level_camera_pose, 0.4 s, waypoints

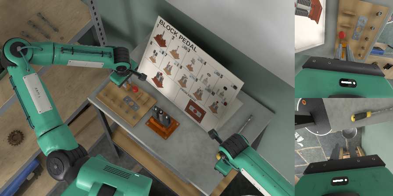R 162 1653 454, -1 100 0, 65 1 76, 29. L -207 1794 851, 0 100 0, -66 0 -75, 13. Base. Camera 1857, -6 91 40, 100 7 0
R541913364499600500565501576029 L448948463500600500434500425013 B500500500

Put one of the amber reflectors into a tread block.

L448947463500600500434500425000
